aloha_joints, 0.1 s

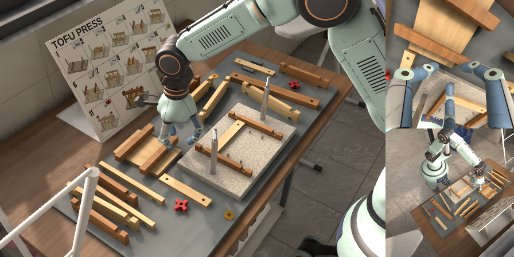R joints -15 23 97 -4 50 107, 472 130 69, 0 0 -100, 0 -100 0, 46, tips 0 -31 147, 27 16 146, -27 16 147. Torso joints 181. Base. Camera -28 767 848, 43 -60 -68, -81 -59 1
[-0.263, 0.407, 1.691, -0.065, 0.866, 1.868, 0.32, 0.000, -0.031, 0.147, 0.027, 0.016, 0.146, -0.027, 0.016, 0.147, 0.181, 0.000, 0.000, 0.000]

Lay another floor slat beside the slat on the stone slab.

[-0.369, 0.378, 1.762, -0.087, 0.826, 1.997, 0.32, 0.000, -0.031, 0.147, 0.027, 0.016, 0.146, -0.027, 0.015, 0.147, 0.181, 0.000, 0.000, 0.000]
